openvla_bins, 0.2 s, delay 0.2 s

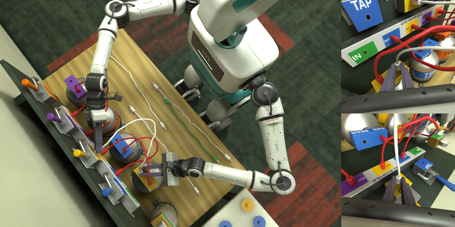R -279 133 997, -6 94 35, 42 34 -84, 16. L -118 248 1102, -83 18 53, -6 -97 24, 16. Base. Camera 1354, 0 -23 -97

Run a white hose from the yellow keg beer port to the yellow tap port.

137 125 129 132 130 119 0 127 125 115 126 117 131 0 128 128 128
